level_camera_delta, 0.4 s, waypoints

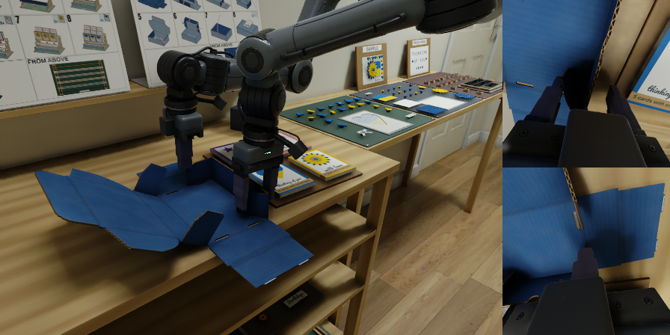R -141 359 746, 0 100 0, -60 0 80, 0. L 18 386 646, -4 100 -4, 76 5 65, 65. Base. Camera 423, 1 44 90, 100 -3 0

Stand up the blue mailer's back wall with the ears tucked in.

R500501500500499500500 L498498500501499500511 B500500500
